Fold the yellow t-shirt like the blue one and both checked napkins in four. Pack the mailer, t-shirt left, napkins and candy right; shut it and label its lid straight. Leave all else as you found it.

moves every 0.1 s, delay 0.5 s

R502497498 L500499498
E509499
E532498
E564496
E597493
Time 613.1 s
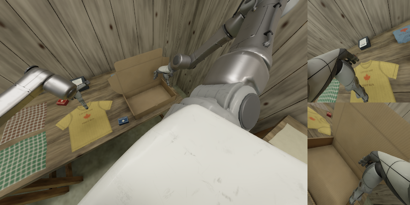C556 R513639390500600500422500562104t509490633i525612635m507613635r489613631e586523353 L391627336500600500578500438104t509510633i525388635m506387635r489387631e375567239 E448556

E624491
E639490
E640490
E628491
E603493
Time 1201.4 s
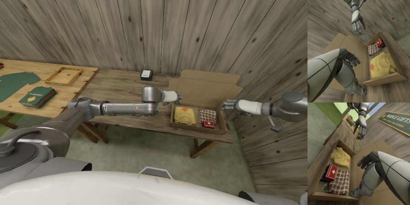C552 R617634335495593537412478543079t511503634i525599636m507599635r488599631e653539239 L528634352515591538403521487079t511497634i525401636m507401635r489401632e410604319 E509552

R515502509510487494500t500499500m500501500 L497502512510514503500t500501500r500499500
R513501511510487494500 L498501512510514502500
R510501511510488493500t500499500i500501500m500501500r500501500 L498501512510513502500t500501500i500499500m500499500r500499500
R508500511509488493500e497520510 L499501512510513503500
R506499511508489494500t500499500m500501500e496522510 L499500512509512503500t500501500r500499500
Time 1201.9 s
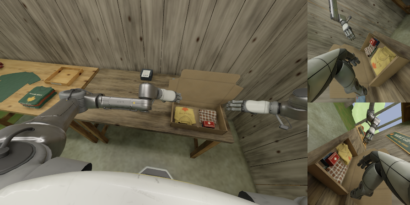C552 R628634339494584553402484515082t511502634i525600636m507600635r488601631e653548237 L527634358523583551403516518081t511498634i525400636m507400635r489399631e405594324 E509552

R504500511507491496500e496517513 L499500512507510502500
R502500513505494497500t500499500i500501500m500501500r500501500 L500500512505507501500t500501500i500499500m500499500
R501499514502497498500 L501499514502504500500
R501498515501499499500t500499500m500501500r500501500 L503498515t500501500i500499500m499499500r500499500
R500499515 L504499514500501500500
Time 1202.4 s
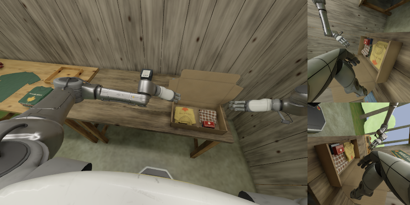C552 R635635346489574566401495489084t511501634i525601636m507601635r488602632e653558241 L527635366533574559410504544083t510499634i524399636m507399635r489398631e405582329 E509552

R500499515t500499500i500501500m500501500r500501500 L504499514t500501500i500499500m500499500r500499500
R500498516500499500500 L504499515m500499500r500499500
R499498515t500499500i500501500m500501500r500501500 L504499514t500501500i500499500m500499500
R498498515 L504499513500501500500m500499500
R498499514i500501500m500501500r500501500 L504499512i500499500m500499500r500499500
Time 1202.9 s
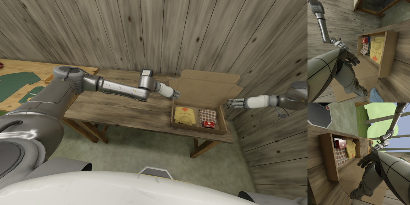C552 R636635354486571569402500480086t510500634i525602636m507602635r488603632e650564247 L528635373538570560415501553086t510500634i525398636m506398635r489397631e408571334 E509552

R498498512500500499500 L504498511m500499500
R498498509 L503499508
L500499503
hold
hold
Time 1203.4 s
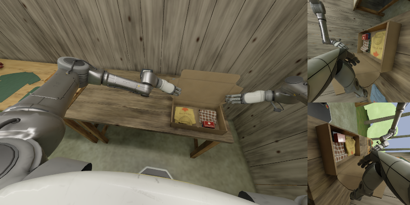C552 R636635363485571569402499479089t510498634i525603636m507603635r488604632e647568256 L531635382538571560416501554089t510502634i525397636m506397635r489396631e415565338 E509552

hold
L499499499
Rt500502500m500499500r500499500 Lm500501500r500501500
R498499501500499500500r500498500 L501499500500501500500m501500500r500503500
R498499502t500506501i499498500m500498500r500495500 L502499500t500496500i500501500m500501500r500505500
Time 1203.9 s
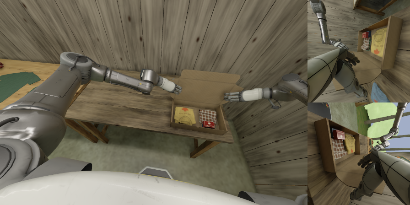C552 R636635366485571569402500479089t510498634i525604636m507604635r488604632e646570260 L532635385538571560416500554089t510502634i525396636m506396635r489396631e419561339 E509552

R497498502500499500500t500501500i499500500m500499500r501500500 L502499500500501500500t500500499i500499500r500501500
R497498502500499500500t501504500i500497500m500496500r500498500 L501499499500501500500t500498500i500503500m500504500r500503500
R497498501501499500500i500496500m500495500r500496500 L501499499500502500500t501495500m500505500r500504500
R497498500501498500500t501504500i500495500m500495500 L501499499i500504499m500505500r500505500
Rt501504500i500496500m500495500r500496500 L501498499500501500500t501495500i500506500m500505500r500505500
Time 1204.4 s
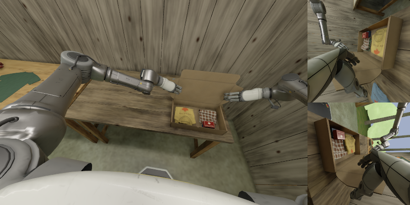C552 R636635367484571569402500478087t510500634i525604636m507603635r488603632e645570261 L533635385539571559416500555089t510502634i525396636m507397635r489398631e420560340 E509552

R497498500t501504500i500496500m500495500r500496500 L501499498t501495500i500504500m500505500r500504500
R497498499500502500500i500496500m500496500r500496500e500497504 L501500497500499500500i500505500m500505500
R496498498500504500500t500503500i500496500m500497500r500497500e501496497 L500500496500496500500t500500501i500504500r500502500
R496498496500506500500t500501500i500501500m500499500r500497500e503497492 L501499494500494500500t500499500i501500500m500501500
R496498495500508500500t500506500i500499500m500499500r500495500 L500499494500492500500t500493500i500501500r500504500
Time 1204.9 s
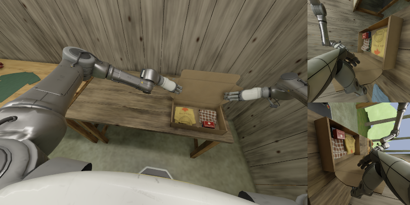C552 R635635368482570569403500475076t511506634i525598636m507597635r489597632e644571262 L534635386540571558418500557077t511495634i525401635m507402635r489404631e423557341 E509552

R496499495500509500500t501512500i500496500m500498500 L500499494500492500500t501487500i500503500m500502500r500503500
R496498495500508500500t501516500i500493500m500497500 L500498494501492500500t501488500i500504500
R496498496500508500500t500514499 L501499494501492500500t501486499i500505500m500503499
R495499496500508500500t501516498i500494499m500495499r499494500 L502499494500492499500t500486499
R494499496500508500500t501512499r499492500 L503498494500492499500t501483499i499506500m500505500r500502500
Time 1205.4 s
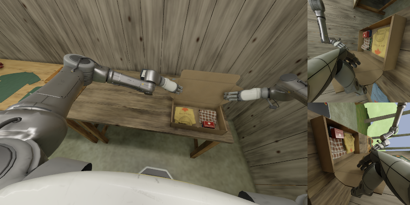C552 R634635367487571570402500482070t512507634i525595636m507592635r489594631e646569260 L535635384536571560414500551072t511495634i525406636m507408635r489408631e421563339 E509552

R494499497500508500500t500508500i500498500m500497500 L503498494501492500500t501484499i500506500m500505500r500506500
R493499498501508500500t500505500i500501500r500497500 L503499495501492500500t501487499i500504500
R494499497501507500500t500502500i500502500m500501500r500501500 L504499495500492499500t500501500i501497500m500498500r500499500
R494499497500507500500t500499500i500503500m500502500r500503500 L504498495500493499500t499503501m500497501r500497500
R494499497500507500500i500502500 L504498495501493500500i500497500m500498501r500498500
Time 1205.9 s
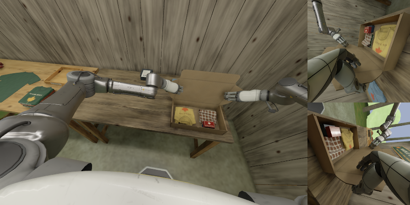C552 R634635365498571570400500497054t513516633i525585635m506587635r489590632e649565253 L535635383526571565407500538060t512488634i525412635m506411634r489410631e417578335 E509552

R494498497500506500500r499502500 L503499495501494500500t500498500r499499500
R493498496500505500500t500503500 L502499494500495500500t501495500i500502500m500501500r499501500
R493499496t501504500r499502500 L503498494t501488499i500505499m500502499r499505500
R493498496t500506500i500498500r500499500 L504498493t501483498i499508499m500504499
R493499495t501511500i500495500m500498500r500494500 L504499493t501483498r500504500
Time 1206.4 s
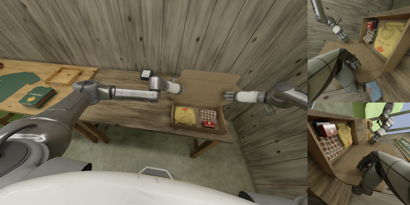C552 R632635364508571570401500511058t512512634i525587635m506587635r489587631e650562249 L536635381517571568403500524060t512489634i525413636m506413635r489413631e419588331 E509552

R493499496t501517499i500493500m500496500 L504499493t500499500i500495501m500498501r500495500
R493499496t501517499i500494500 L503499494t499504501
Rt500499500i500504500m500502500r500505500 L502499496t499504501
Lm500499500
Rt499493500
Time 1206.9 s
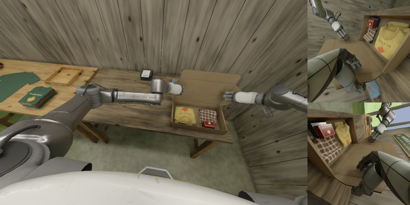C552 R630635363512571570402499517060t512511634i525586635m506587635r489587631e651559247 L537635379513571569402500518050t513484634i524420635m506416635r488417631e421592330 E509552

R499498499 L499499499t501496500
Lt501495500
Rt500502500 Lt501494500
Rt500503500
Rt501504500 Lt501493500
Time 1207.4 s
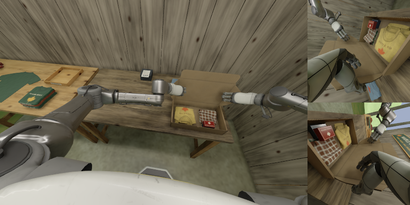C552 R628635362512571570401499517057t512513634i525586635m506587635r488587631e651558246 L538635378513571569402500518060t512490634i525413636m506413636r488412631e422593329 E509552

Rt501505500
R497498498 L501499497t501493499
R495498497t501506500 L502498496t501493499
R493498496 L504498494
R492498496t501506500 L505498494
R491498496 L506498493
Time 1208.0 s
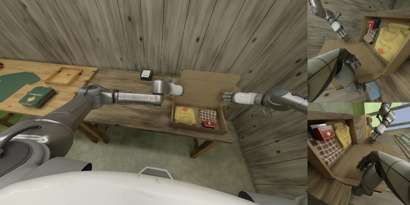C552 R629635362512571570401499517060t512511634i525587635m506587635r488588631e651558246 L538635378513571569402500518059t512488634i525413636m506413636r488412631e422593329 E509552

R491498496t501506500 L506498492
R490498496500501499500 L507498492
R489498496 L507498493
R490498497 L507498493
R490498497t501506500 L507498493
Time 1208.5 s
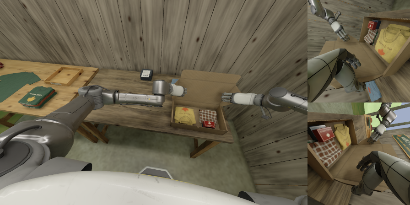C552 R627635361512571570401499517058t512513634i525587635m506587635r488588631e652557245 L539635376513571569402500518056t513485634i525413636m506413636r488412631e423594329 E509552

R490499498 L508499494
R490499498 L508499495
R490498499t501506500 L507498496
R491498499 L506498496t501496501
R492498499 L506498496
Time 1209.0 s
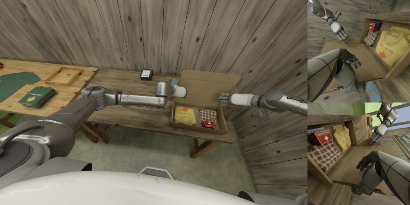C552 R623635359513571570402500518057t513514634i525587635m506587635r489588631e652554245 L543635373513571569402500518056t513485634i525413636m506413636r488412631e426595329 E509552

R493498499 L505498497
R494499499 L503499498
hold
R497498499
Lt501495499
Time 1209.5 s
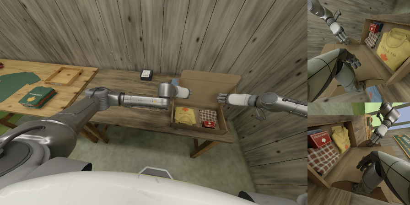C552 R619635359513571570402500518056t513514634i525587635m506587635r489588631e652552247 L546635372513571569402500518056t513486634i525413636m506413636r488412631e429597329 E509552

hold
R499498499 L498499499
R501498499 L496498499
R503498498500499500500 L494498499501500499500
R504498498 L493499500
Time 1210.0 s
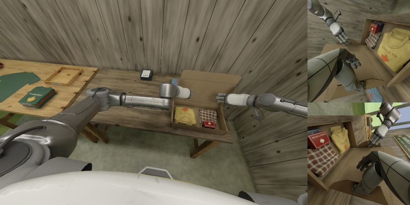C552 R617635359513571570402500518056t513514634i525587635m506587635r489588631e651552248 L548635371513571569402500518056t513486635i525413636m506413636r488412631e431597329 E509552

R505499499 L493499501
R506499500t501503499 L492499502t500497500
R506499500 L493499502
R506499500t500501499 L493499502t500498500
R504498501t500501500 L494499502
R503498501 L495499502t500499500
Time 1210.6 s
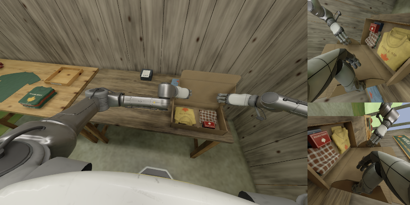C552 R619635359512571570401500517054t513516634i525587635m506587635r489588631e652553246 L546635372513570570402500518055t513484634i525413636m506413636r488412631e429597328 E509552

Rt500501500 L497499501
Rt500501500 Lt500500499
Rt500500501
hold
R499499499
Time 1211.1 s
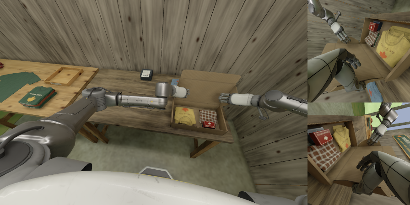C552 R623635359512571570401500517054t513517633i525587635m506587635r489588631e652555245 L543635373513570570402500518054t513484634i525413636m506413636r488412631e426596328 E509552

Lt500499501
Rt500501499
L499499498t500499501
hold
hold
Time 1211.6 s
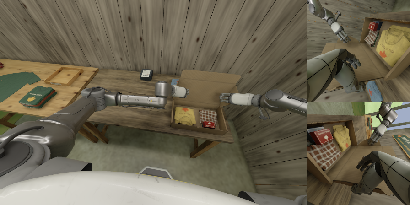C552 R623634360512571570401500517056t513514634i525587635m506587635r489588631e652556245 L542635374513570570402500518056t513485633i525413636m506413636r488412631e425596328 E509552

R496498499e499497506 L501499498
R493498499t500502500e499497506 L504499497
R491498499 L506499497
R491499499 L506499497
R490499499t501504500 L507499498t501497500
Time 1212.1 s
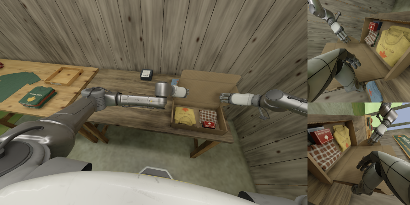C552 R623635360512571570401500517057t513514634i525587635m506587635r489588631e652556245 L542635374513570570402500518057t513486634i525413636m506413636r488412631e425596328 E509552

R489498500 L508499498499500500500t501496499
R489499501 L508499498
R489499502t501505500 L508498499500500500500t501495499
R489498502 L508498499
R490498502t501506500 L508499499t501495500
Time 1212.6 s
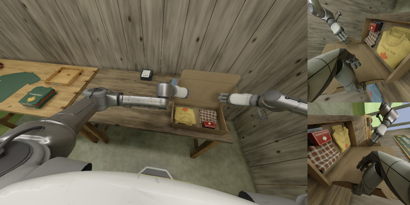C552 R621635360512571570401500517058t512513634i525587635m506587635r489588631e652554247 L545635373513570570402500518058t512487634i525413636m506413636r488412631e428597329 E509552

R491499503t501507500 L508499500t501495500
R491499503 L507498501
R491499503t501508500 L506499501t501494500
R492499503 L505499501
R493499503t501508500 L504499501
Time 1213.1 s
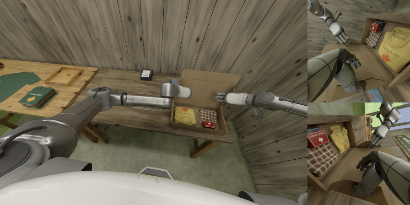C552 R616635361512571570401500517058t512512634i525587635m506587635r489588631e651552249 L549635372513571569402500518058t512487634i525413636m506413636r488412631e432597329 E509552

R494499502 L503499501
R495498501
hold
hold
Rt501506499
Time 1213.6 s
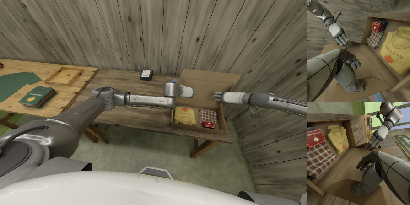C552 R613635363512571570401500517057t512513634i525587635m506587635r489588631e650551252 L553635373513571569402500518056t513486634i525413636m506413636r488412631e436597329 E509552

Lt501495501
R499499498 L497499498
R501499496 L494499497
R503499494 L492499497t501495500
R504498494t501503500 L491499496
R506499494 L490499497t501496499
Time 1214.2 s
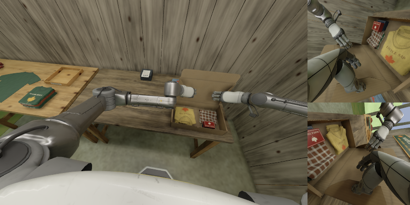C552 R612635364512571570401500517055t513515634i525587635m506587635r489588631e650551254 L554635374513571569402500518057t513486634i525413636m506413636r488412631e438597330 E509552

R508499495501500499500t500502500 L488500498
R509499495t500501500 L487500499t500497499
R510499496t500499500 L487499499t500499500
R510499498 L488499500
R509498499t500498500 L489499502
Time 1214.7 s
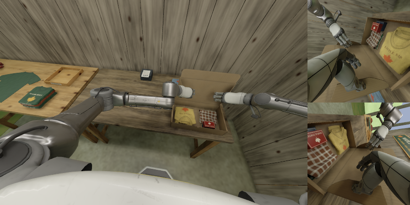C552 R614635361512571570401500517053t513517634i525587635m506587635r489588631e651552251 L551635372513571569402500518055t513484635i525413636m506413636r488412631e435597329 E509552

R508498499e500502500 L490499503t500500499
R508499500 L491499503
R506499501t500499500 L492499504t500501500
R505499500t500499501 L494498503t500501501
L496499501t500502501
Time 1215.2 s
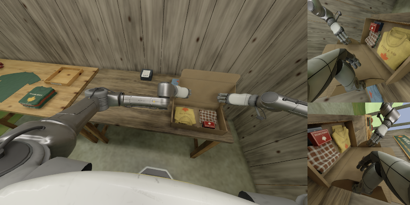C552 R620635360512570570401500517054t513517634i525587635m506587635r489588631e652554247 L545635373513571569402500518054t513483634i525413636m506413636r488412631e429597329 E509552

Lt500501500
hold
hold
R498498497t500500499i500501500m500501500 L498498496
R498498493t500499499r500501500 L498497493
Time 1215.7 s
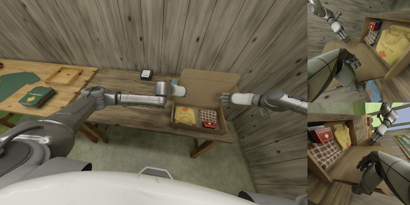C552 R624634360512570570401500517056t513515634i525587635m506587635r489588631e652555246 L542634375513571569402500518055t513485634i525413636m506413636r488412631e425596329 E509552

R498498491 L497497491
R497498490t500499500i500501500m500501500r500501500 L497497490t500498500i500501500m500501500r500502500
R497498490 L497498489r500501500
R497497490i500502500m500501500r500501500 L498498489t500499500r500501500
R497496490 L498497489t500499500
R496496490t500499500m500502500r500502500 L498496489r500502500
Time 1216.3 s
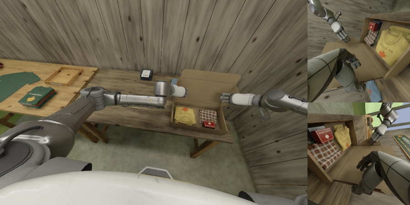C552 R624634359512570570401500517057t513514634i525587635m506588635r489588631e652555245 L541634373513571569402500518056t513486634i525413636m506413636r488412631e424596328 E509552

R496496490r500501500 L497496490t500495500i500503500m500502500r500501500
R496496489t500499500i500501500r500501500 L497497490t501490499i500506499m500503499r500502500
R497496490500501501500t500499500i500502500m500501500r500501500 L497497491t500499500i500501500m500502500
R496495491499502503500r500502500 L498497492499499499500t500499500i500501500m500501500r500503500
R495493492499504508500t500498500i500502500m500502500r500503500 L496496494497497498500t500496500i500503500m500503500
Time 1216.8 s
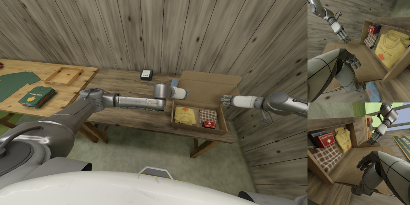C552 R623633354513570570401500517061t512512634i525589635m507589635r488589631e653552241 L541633368513571569402500518055t513485634i525414636m506414636r488413631e423597327 E509552

R494493492499507512500t500499500r500501500 L494496495494496498500t500498500i500503500r500502500
R492492492499508514500t500497500i500503500m500503500r500502500 L491495495493495498500t500499500m500501500r500503500
R490491492499509515500t500499500i500501500m500501500r500501500 L488494496493495497500t500495499i500504499m500502499r500504500e492496500
R488490492499509515500t499497500i500503500m500503500r500503500 L484494497493495497500t500499500i500502500m500503500r500502500
R486489493499509516500t500499500i500501500m500501500r500501500e500513487 L481494498493494497500t500499500m500501500r500503500
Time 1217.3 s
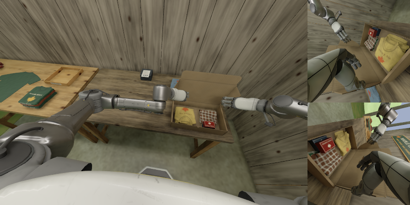C552 R622632349512571570402499519064t512511634i525591635m507591635r488591631e653549238 L540632364513571569402501518047t514480634i525417635m506416635r488416631e422598327 E509552

R485488494499509516500t499497500i500503500m500503500r500503500e500517484 L479495498492494497500t500495500i500503500m500502500
R484488494499509516500t500499500i500501500m500501500r500501500e499518486 L477495499492494497500t500499500i500502500m500502500r500502500
R483487494499509516500t499496500i500503500m500503500r500503500e499515487 L476494499493494498500t500499500i500502500m500504500r500502500
R482488495500509516500t500499500i500501500m500501500r500501500 L475494500493494498500t500499500i500501500m500501500r500504500
R482487496500509516500t499497500i500503500m500503500r500503500 L475495500492494497500t500501500r500501500
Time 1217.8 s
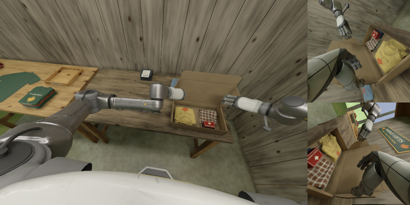C552 R617628345504574567409474534069t512508634i525594635m507594635r488594631e653551231 L534630362511579561401507508037t515475633i524423635m506420635r488421631e417598326 E509552

R482487497499509516500t500499500i500501500r500502500 L475496500492494497500t500498500i500504500m500503500r500503500
R483488498499509516500t499496500i500503501m500504501r500504500 L477495501492494497500t500497500m500504500r500503500
R483488499500509516500t500499500i500501501m500501501r500501500e499506500 L478495501492494497500i500504500m500504500r500504500
R484489500502509514500t500497500i500503500m500503500r500503500e499507501 L480497501492494497500t500497500m500504500
R484489501505509510500t500498500e499512500 L483497501493494497500m500501500r500503500
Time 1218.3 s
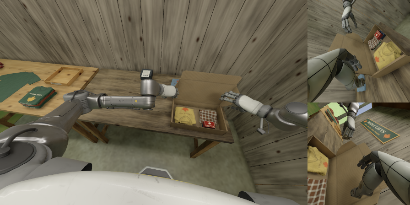C552 R609622343492575565428450549076t511505634i525597635m507597635r488598631e653558223 L523627361508586550401512496032t515473634i524425635m506424635r488425631e407596323 E509552

R485491502507509507500t500498500 L487498501493494498500t500494499i500504499m500501500
R485491503508508506500t500498500i500502500m500501500r500502500 L489498501493495498500t500500501i500502500m500502500r500502500
R486491505508508505500m500501500 L492498501494496498500t500498501i500503501m500504501r500502500
R486491507508508505500 L495499500496497499500t500498501i500502501m500504501r500503500
R486492508508508505500m500501500 L496499500497498499500t500498500i500501500m500501500
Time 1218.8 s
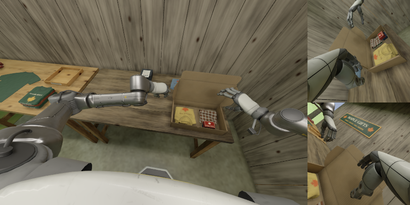C552 R600616342482572567455433559083t511502634i525600636m507601636r488601631e653560221 L511626361509592537403517482024t515470634i524430635m506428635r489429631e397594319 E509552

R486492509508507505500t500499500i500501500m500501500 L496499500498498499500t501493498i500504499m500502499r500502500
R486492510508507504500 L496499500498499499500t500498500i500502500m500503500
R487493510507507504500t500499500i500501500m500501500r500501500 L497499499498499499500t500497500i500502500m500501500r500502500
R487493510507507504500m500501500 L497499500t500494499i500503499m500502499
R488493511507507504500t500499500i500501500m500502500r500502500 L497500499499499500500t500499500i500501500m500503500r500502500
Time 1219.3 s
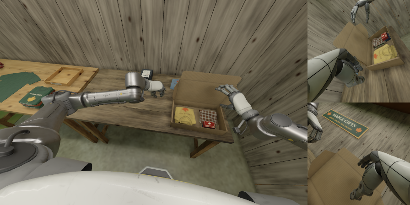C552 R593611346486560579474421555089t510499634i525604636m507603635r488604631e652571222 L506626362509596527406517472017t516466635i524434636m506432636r489433631e393592318 E509552

R489493511506506504500 L497499499498498499500t500499500i500501500m500501500
R489493511506506504500t500499500i500501500 Lt500502501i500500501
R490494511506506504500 L498499500499499500500m501500500r500501500
R490495511505505504500t500499500m500501500r501501500 L498499500499499500500t500497499i500502499m500502500r500502500
R491494510505505503500 L499499500499499499500t500499500i500502499m500501500r500501500
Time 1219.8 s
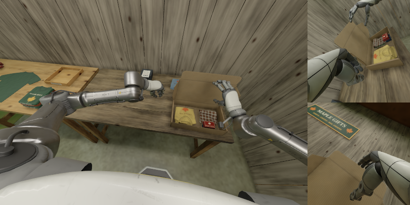C552 R587607352492548588488412546091t510497634i525605636m507604635r488605631e647588226 L505626362510597524407518469008t517460634i525437635m506435635r489436631e392592317 E509552

R492494510505505502500t500499500i500501500m500501500r500501500e482524512 L499499499499499499500t500499500i500502500m500504500r500502500
R492495509504504502500r500501500 Lt500498500i500501500m500501500
R493496508504504503500 L499499499499499500500t500500501i500500501r500501500
Lt500499500i500501500m500501500
Lt500501500i501500500
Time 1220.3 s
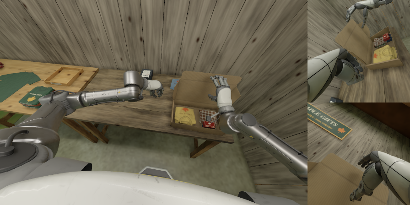C552 R582604359499538593499407538094t510496634i525606635m507606635r488606632e638603233 L504626362510597522408517466006t517460634i524439635m507437635r489438631e392592317 E509552

hold
hold
R499499499
R499499501r500499500 Li499500500
R501498507501500499500t500501500i500499500
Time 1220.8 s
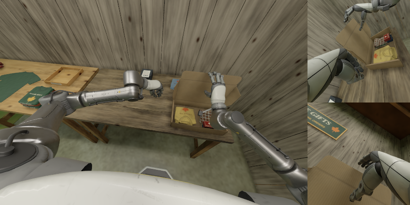C552 R579601364504531595506405531096t509495634i525607635m507607635r489608632e631612238 L504626362511597520408517464003t517459635i525440636m507439635r489440631e392592317 E509552

R502498513502500499500m500499500
R502499515t500504501i500498500
R503499514502500500500t500501500i500499500r500499500
R503498513502500500500t500504500i500498500m500499500
R501499511502500499500t500509501i499495501m500497500r500498500
R501499509502500499500t500500499i500499500m500498500
